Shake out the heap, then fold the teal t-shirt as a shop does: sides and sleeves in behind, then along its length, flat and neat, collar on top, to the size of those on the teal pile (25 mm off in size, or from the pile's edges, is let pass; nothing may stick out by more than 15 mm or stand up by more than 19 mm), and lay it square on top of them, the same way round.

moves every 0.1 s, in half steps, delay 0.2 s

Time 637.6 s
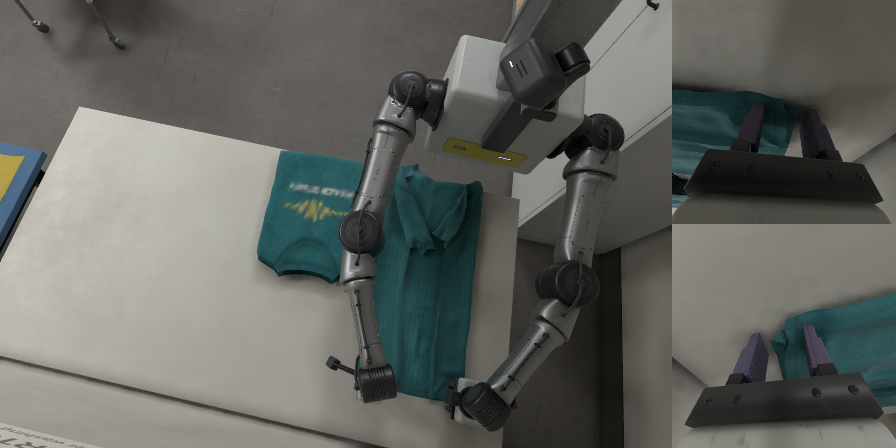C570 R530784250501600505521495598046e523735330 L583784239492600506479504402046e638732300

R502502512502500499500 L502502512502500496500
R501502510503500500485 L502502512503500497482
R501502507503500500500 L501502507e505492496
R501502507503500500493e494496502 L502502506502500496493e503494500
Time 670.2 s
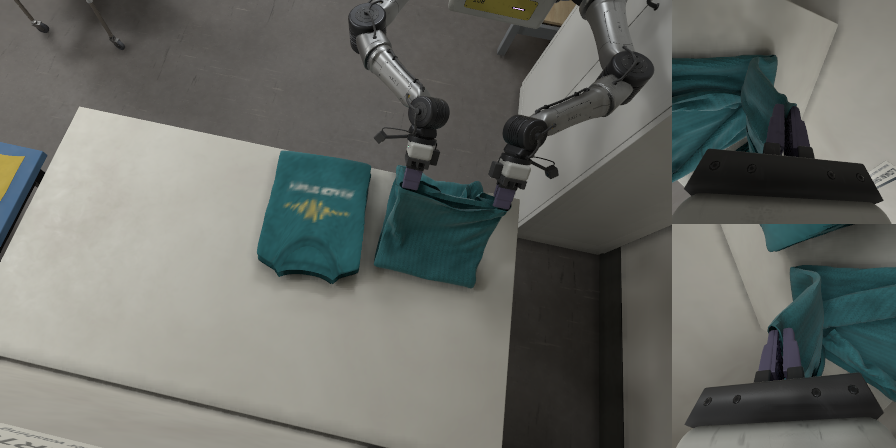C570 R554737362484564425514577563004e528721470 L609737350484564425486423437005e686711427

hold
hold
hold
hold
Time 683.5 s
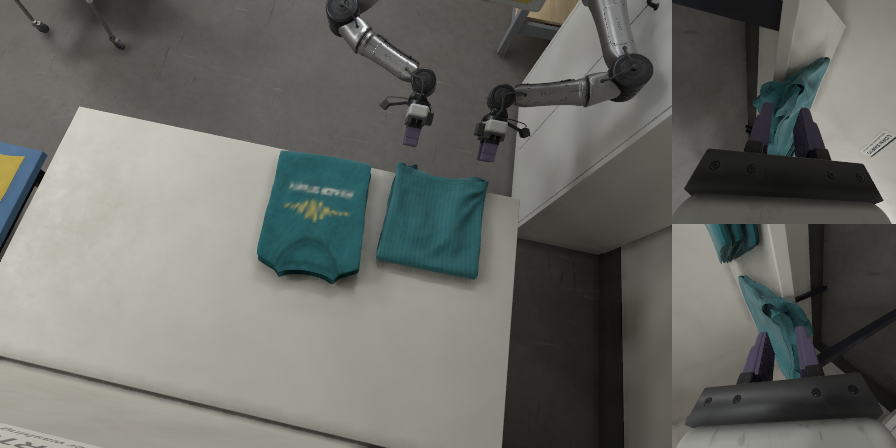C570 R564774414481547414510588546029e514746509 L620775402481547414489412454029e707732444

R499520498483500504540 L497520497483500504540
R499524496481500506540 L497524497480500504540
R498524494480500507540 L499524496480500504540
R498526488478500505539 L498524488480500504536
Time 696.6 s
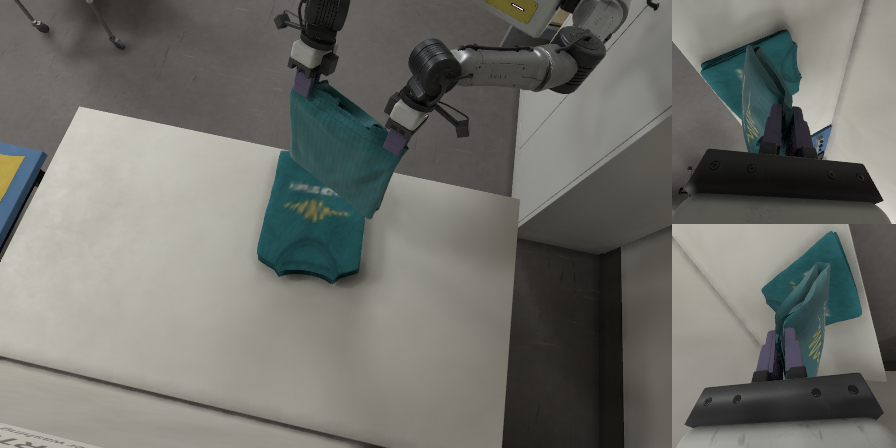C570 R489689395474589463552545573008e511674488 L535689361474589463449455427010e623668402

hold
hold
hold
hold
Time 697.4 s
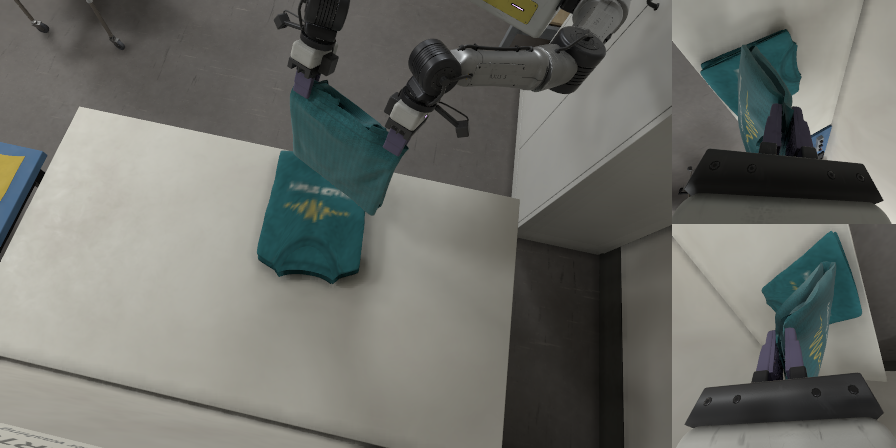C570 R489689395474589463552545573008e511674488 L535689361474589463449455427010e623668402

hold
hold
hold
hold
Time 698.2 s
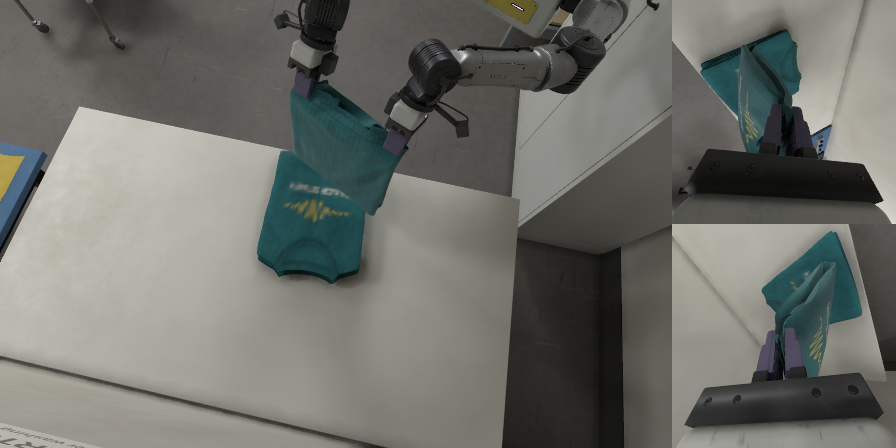C570 R489689395474589463552545573008e511674488 L535689361474589463449455427010e623668402

R501500502 L501500502
R501500504 L501500504 B501500500
L501500504 B502501500
R500498506 L501498504 B503502500
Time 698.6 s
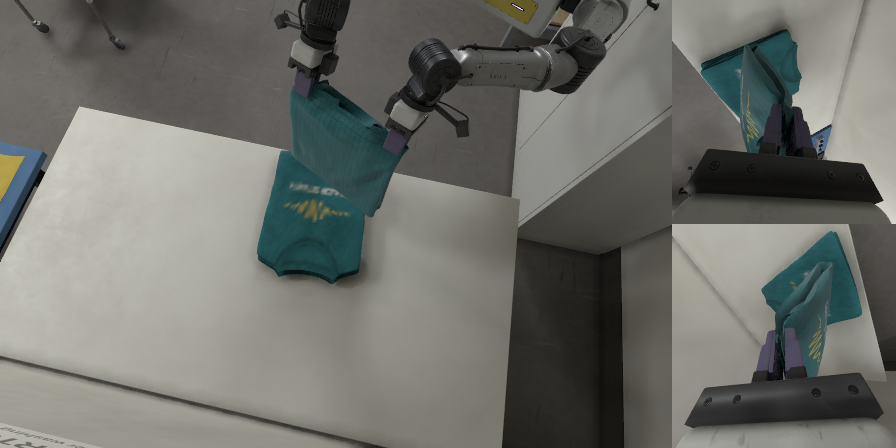C570 R489689395474589463552545573008e511674489 L535689362474589463449455427010e623668402

R502498506 L503498503 B503501500
R501500507 L502498506 B504501500
R501500510 L499500511 B504502500
R503500510 L502500512 B505503500
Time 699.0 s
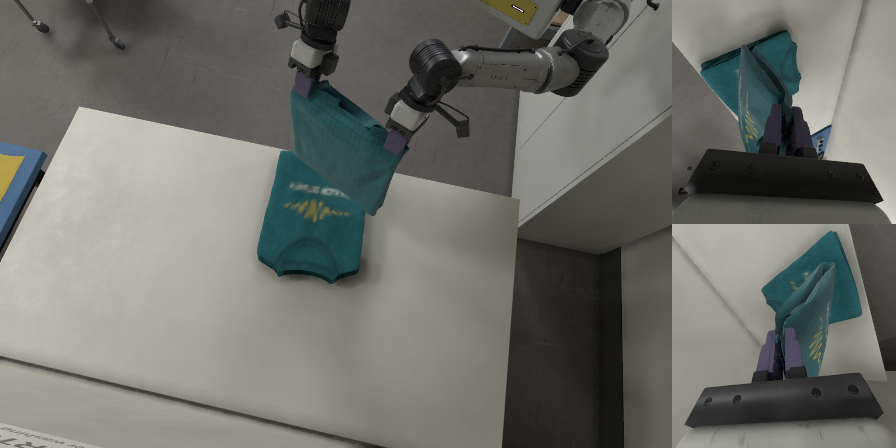C570 R489689395474589463552545573008e510674489 L535689361474589463449455427010e624668400

R503500510 L503500510 B505503500
R502500512 L505498512 B506502500
R502498514 L502498514 B506502500
R501498517 L500500516 B507504500
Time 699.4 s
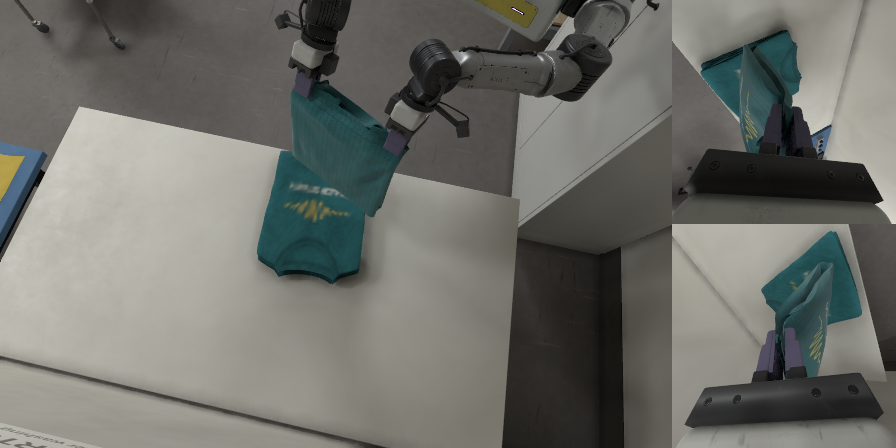C570 R489689395474589463552545573008e508674489 L536689361474589463449455427010e625668397

R506500516 L506500516 B508504500
R506502516 L507500515 B508503500
R501498517 L503498519 B508504500
R501500520 L503500521 B509505500
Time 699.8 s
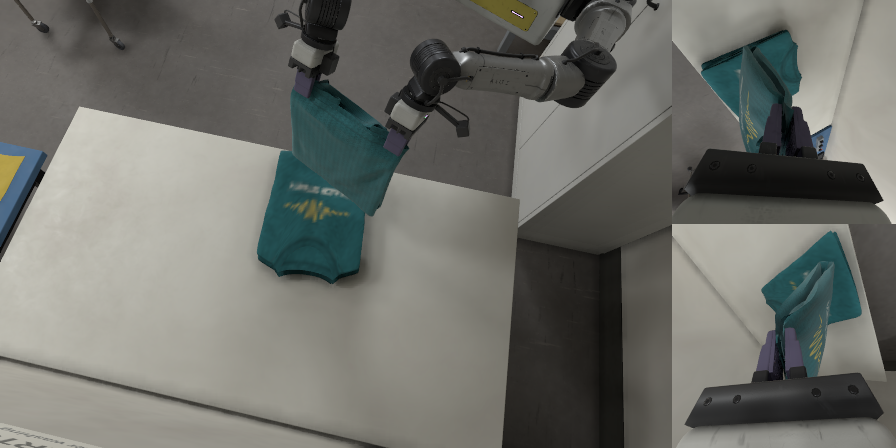C570 R489689395474589463552545573008e504675489 L536689361474589463449455427010e626668393

R507500520 L506500519 B510504500
R504500520 L506498519 B510504500
R501498523 L502498524 B510505500
R505500525 L505500525 B511505500
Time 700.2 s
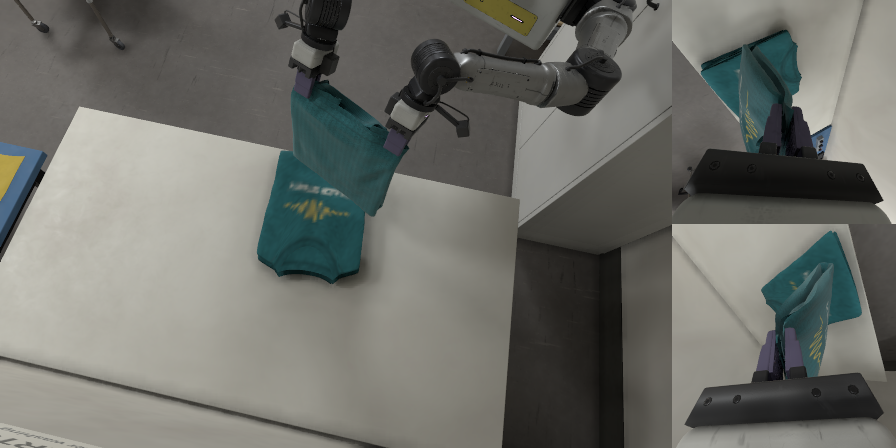C570 R489689395474589463552545573008e501675489 L535689361474589463449454427010e626667388

R508500525 L507502523 B512505500
R505500525 L505500525 B512506500
R504500526 L505500527 B512506500
R506500526 L508500528e507490499 B512506500
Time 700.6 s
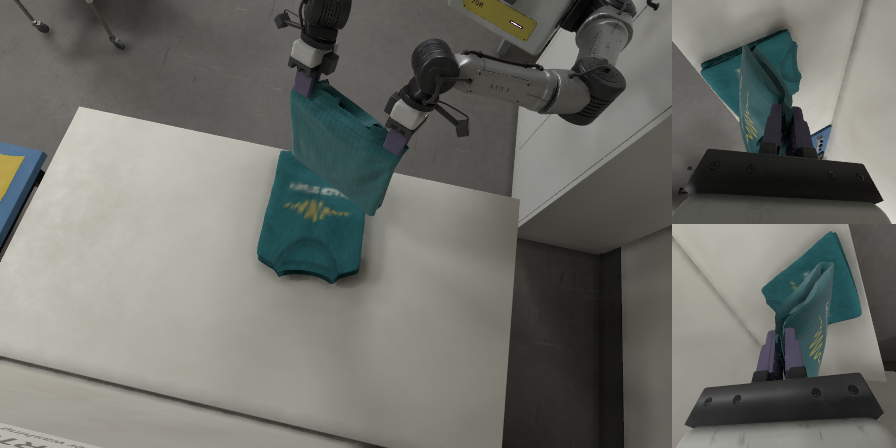C570 R489689395474589463552545573008e497676489 L535689362473589463449454427010e627667382

R506498529 L505500527 B513506500
R506498529 L505498527 B514506500
R503500529 L506498529 B514506500
R506500529e491496529 L506498529 B514506500
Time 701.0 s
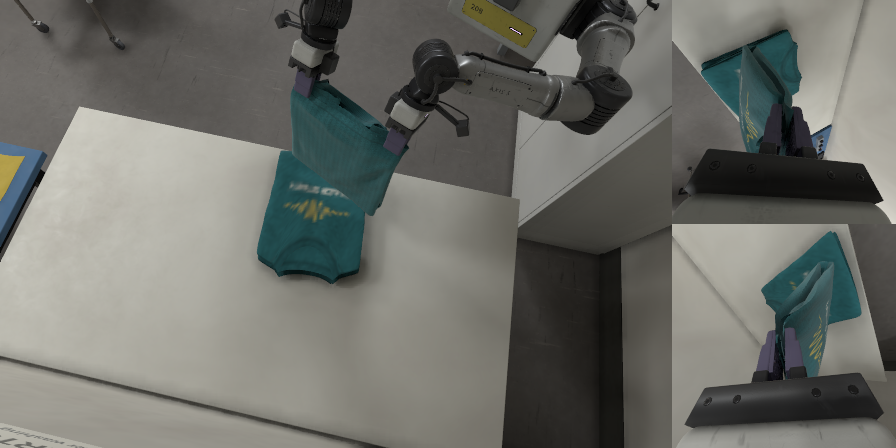C570 R489689395474589463552545573008e493676488 L535689362474589463449455427010e627665376

R509500532 L508500530 B514507500
R506498532 L507500533 B514507500
R508500530 L509500532 B515507500
R506500532 L506500532 B515507500
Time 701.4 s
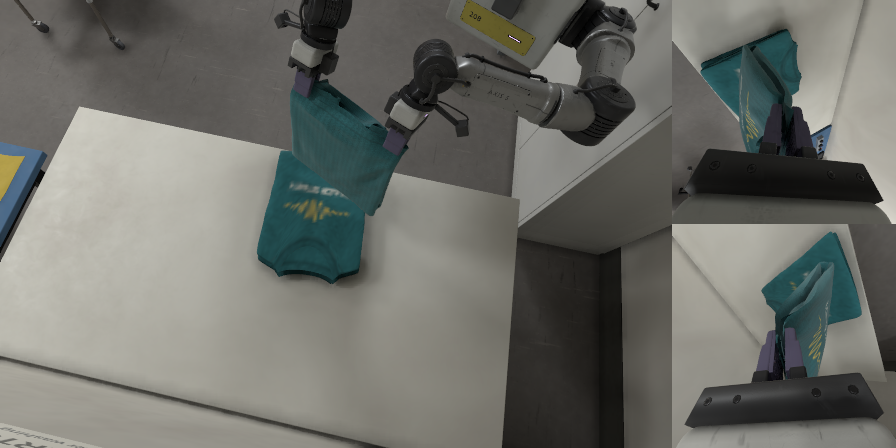C570 R489689395474589463552545573008e490676488 L535689362473589463449454427010e627665369

R507498533 L506500532 B515507500
R507498533 L507500533 B515507500
R507500533 L506500535e501488504 B516507500
R506500535 L507500533 B516507500
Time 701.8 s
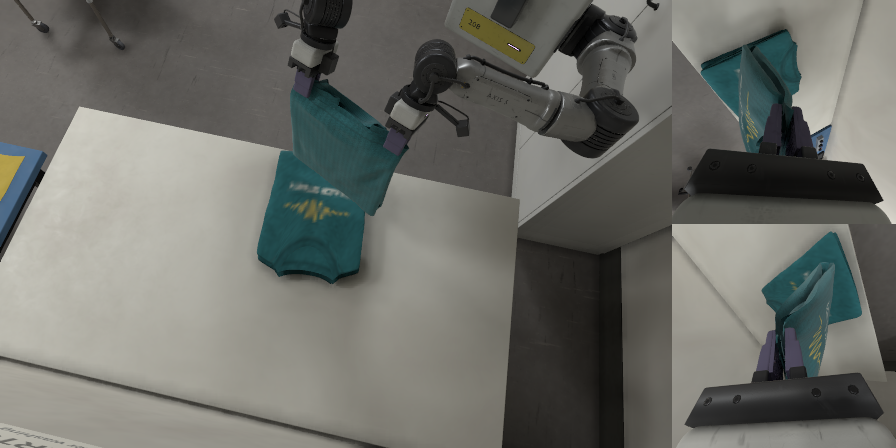C570 R489689395474589463552545573008e486677487 L535689362473589463449454427010e626664362

R506500535 L506498535 B516508500
R509500535 L509500535 B516508500
R510500533 L510500536 B516507500
R506498535 L506500535 B516507500
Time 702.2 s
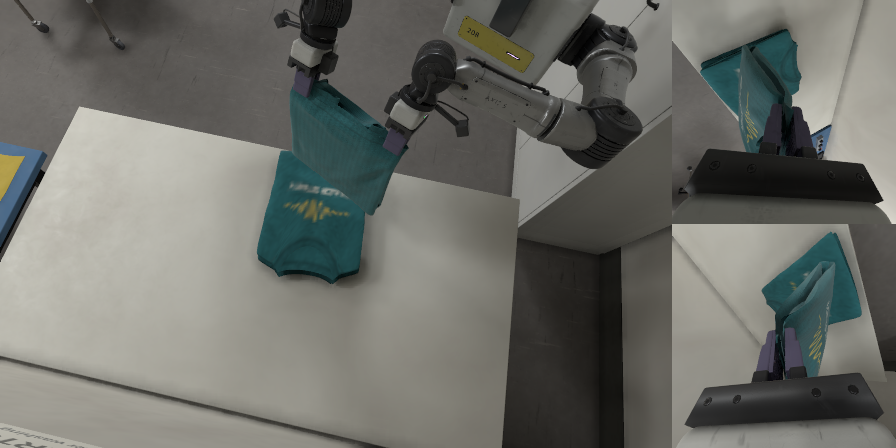C570 R489689395474589463552545573008e483678486 L535689362473589463449454427010e625662356

R504498536 L504498536 B516508500
R509500535 L509500535 B516508500
R509502535 L510500533 B517507500
R507500536 L507500536 B517507500
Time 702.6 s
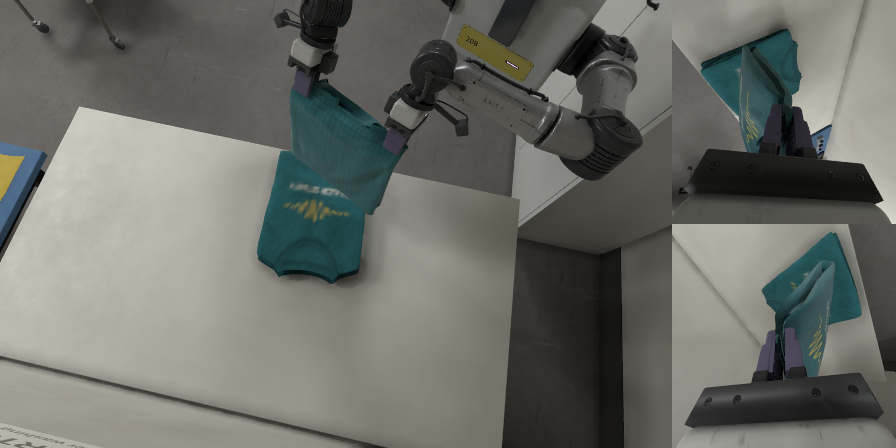C570 R489689395474589463552545573008e480679485 L535689362473589463449454427010e623661349

R504498536 L504498536 B516508500
R509500535 L509500535 B516508500
R510500533e500494531 L510500533 B516508500
R507498533 L507498536 B516507500
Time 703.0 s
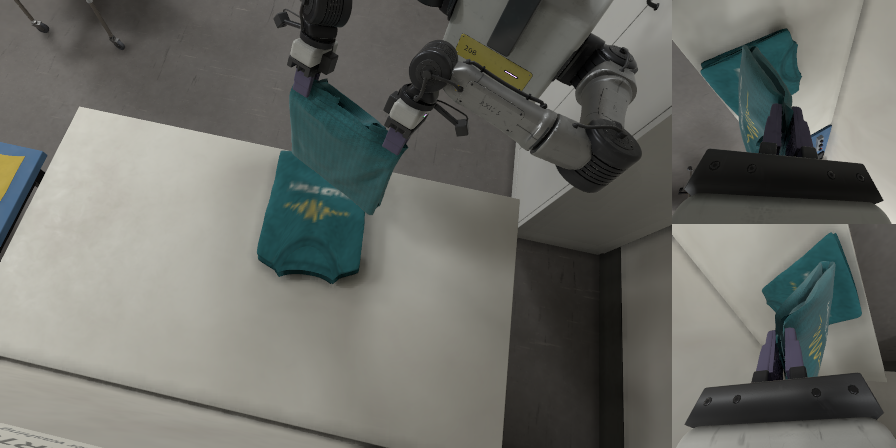C570 R489689395474589463552545573008e478680484 L535689362473589463449455427010e620660343

R506498535 L506498535e495486510 B516507500
R506502537 L506500535 B516508500
R509500535 L509500532 B516507500
R509500532 L510500533 B516507500
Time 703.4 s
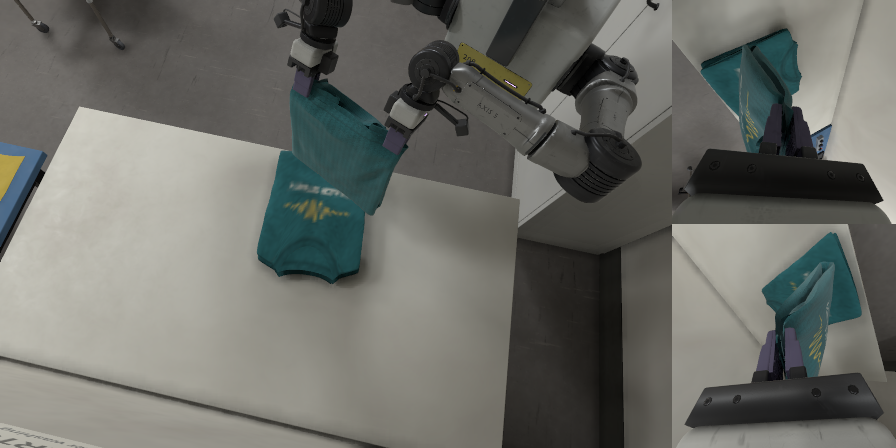C570 R488689395474589463552545573008e476679483 L535689362473589463449454427010e617658337

R504498533 L506500535 B515508500
R507500533 L507500533 B515507500
R509500532 L509500532 B515506500
R505498530 L506498532 B515507500
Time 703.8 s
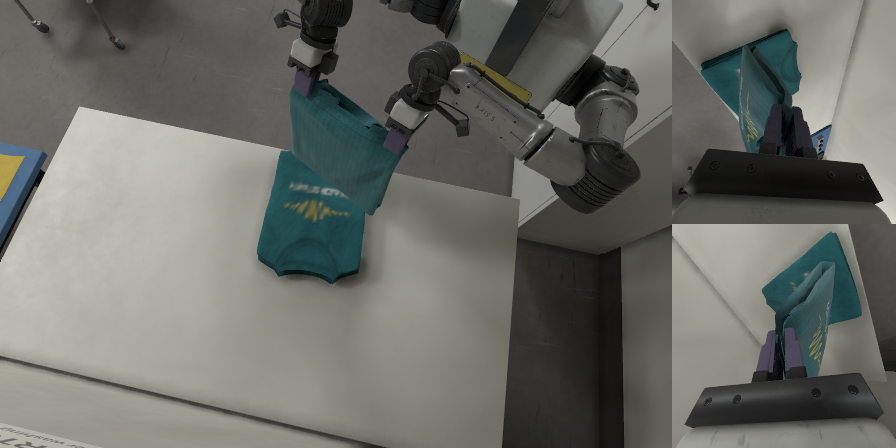C570 R489689395474589463552545573008e475680483 L536689362473589463449455427010e614656331

R505500530 L505500530 B514507499
R508502530 L508500528 B514506500
R508500530 L508500530 B514506500
R505498530 L505500530 B513507500
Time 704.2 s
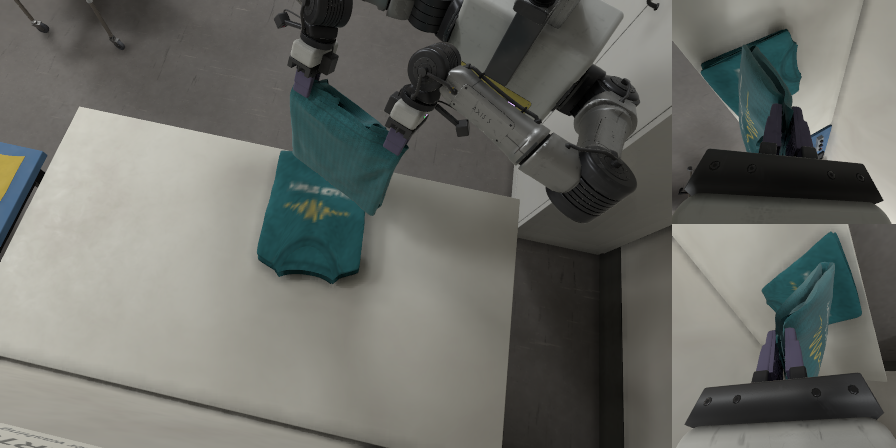C570 R489689395474589463552545573008e474681482 L535689362473589463449455427010e610655327

R506500526 L505500527 B513507500
R508500528 L508500528 B513506500
R505500527 L505498527 B512505500
R504498526 L504498526 B512505500
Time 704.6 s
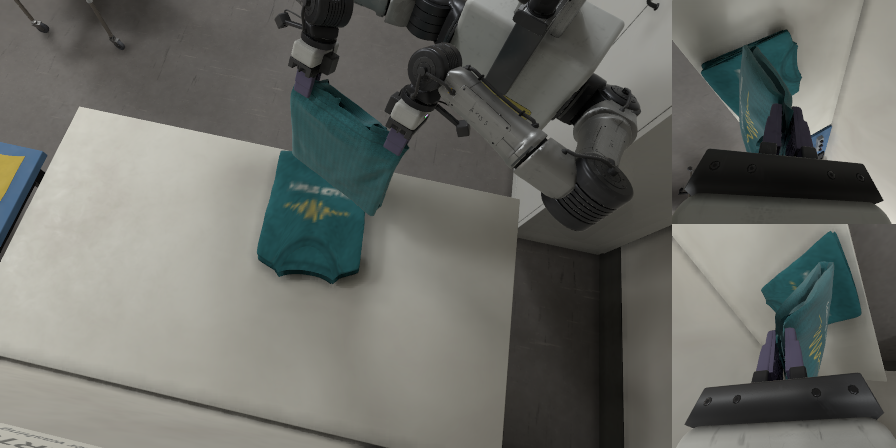C570 R489689395474589463552545573008e474682481 L536689362474589463449455427010e607654323

R505500525 L506500526 B512505500
R507500523 L507500523 B511506500
R505500522 L504500520 B510505500
R507500523 L505500522 B510504500
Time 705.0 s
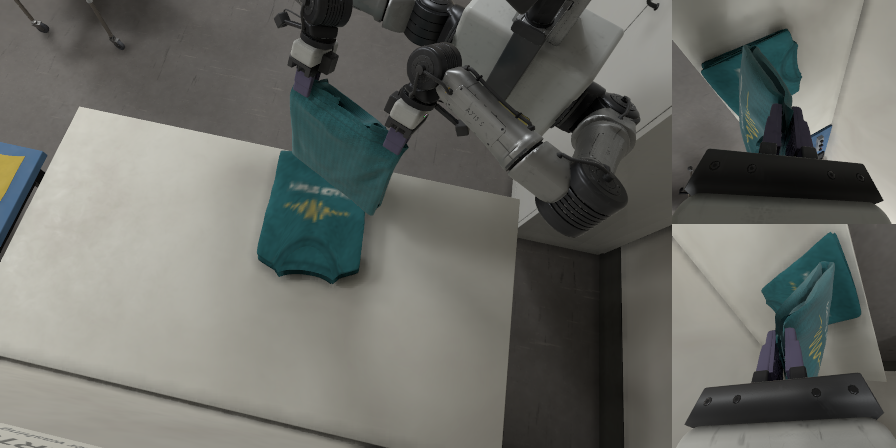C570 R489689395474589463552545573008e473683481 L535689362473589463449455427010e603653319

R501498523 L504500523e495488512 B510504500
R503500519 L504500520 B509505500
R504502517 L504500517 B509505500
R507500518 L506500516 B508504500
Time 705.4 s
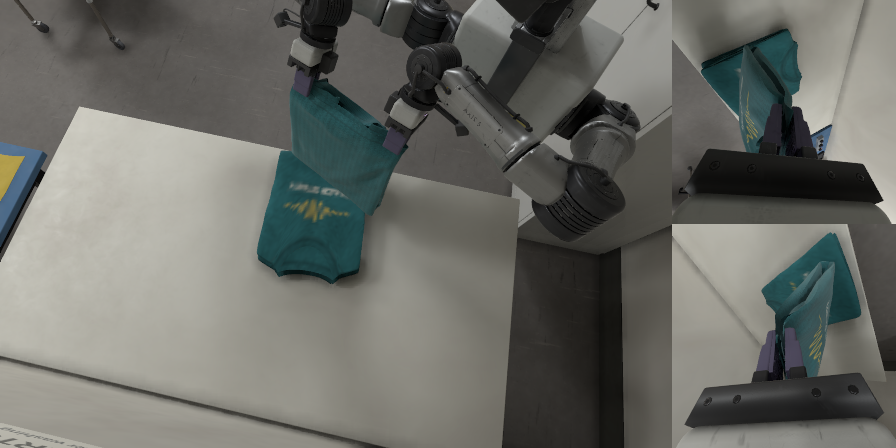C570 R488689395474589463552545573008e473684480 L535689362473589463449455427010e601651317

R501498517 L501498517 B508503500
R501498517 L501498517 B507503500
R502500514 L503500516 B507503500
R505500512 L506500513 B506503500
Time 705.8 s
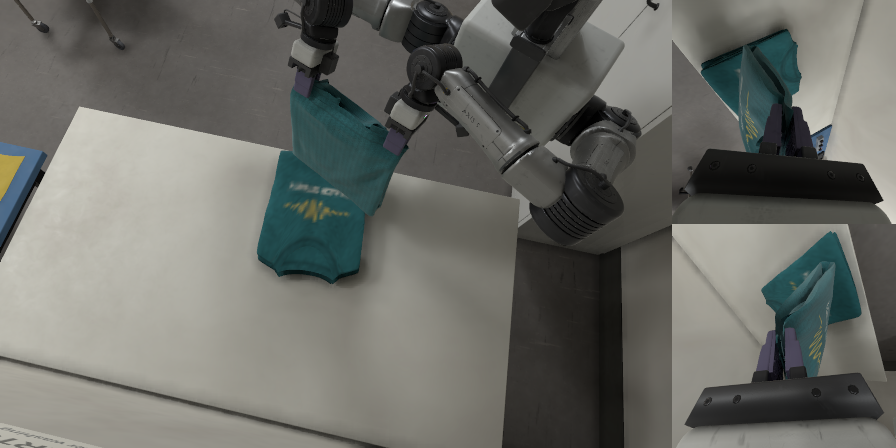C570 R488689395474589463552545573008e474685480 L535689362473589463449455427010e599650315

R502500512 L503500510 B505503500
R502500512 L502500509 B505502500
R502500512 L501500510 B505502500
R501498507 L499498508 B504502500
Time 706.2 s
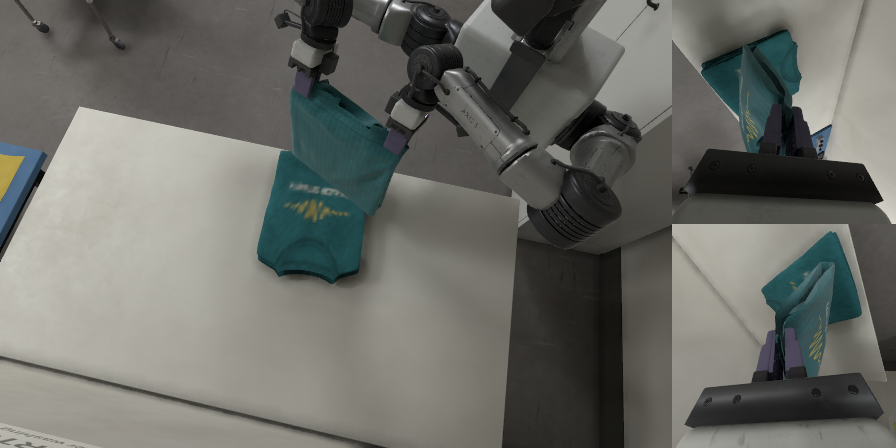C570 R489689395474589463552545573008e474685480 L536689362474589463449455427010e597650314

R502500506 L502500506 B503501500
R502500506 L502500506 B502501500
R500500506 L501500507 B502501500
R500500503
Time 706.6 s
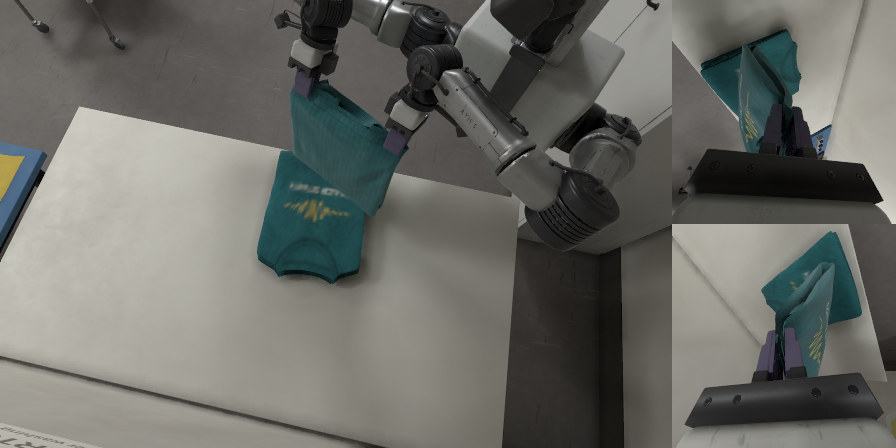C570 R489689395474589463552545573008e474686480 L535689362474589463449455427010e596649313

B501501500
R501500502
L501500502
hold
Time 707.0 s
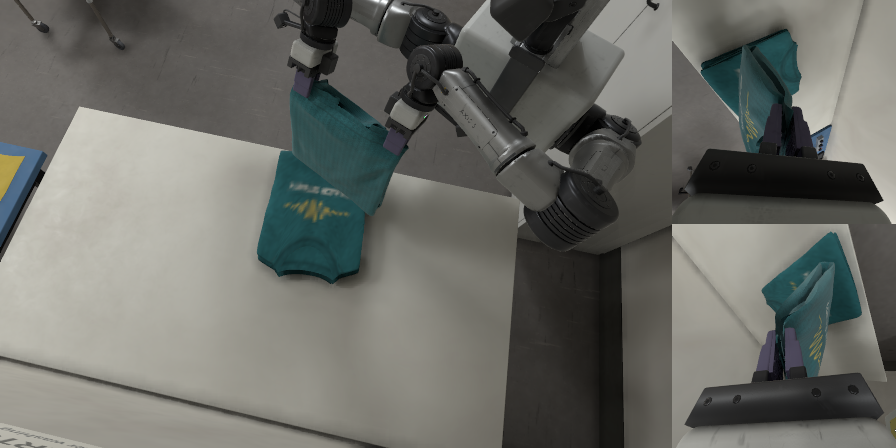C570 R489689395474589463552545573008e475686479 L535689362473589463449455427010e596649312

hold
hold
hold
hold
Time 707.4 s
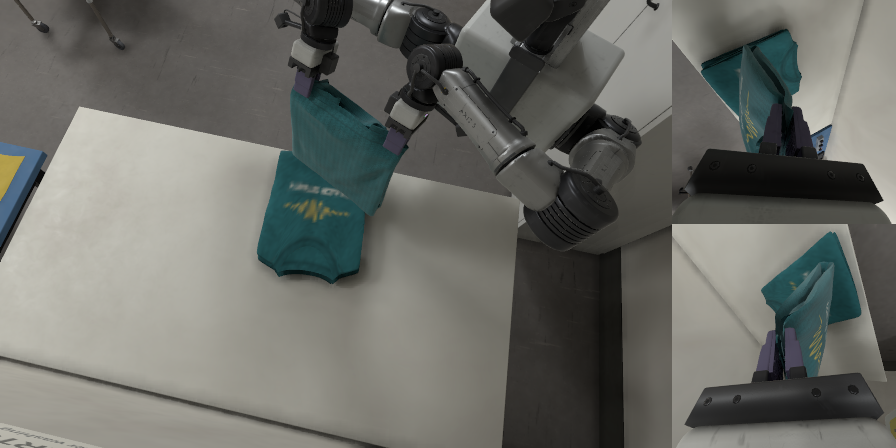C570 R489689395474589463552545573008e475686479 L535689362474589463449455427010e595649313

hold
hold
hold
R496500501503498497500 L500500506503498497500
R491500502507494496500 L498500513507494496500
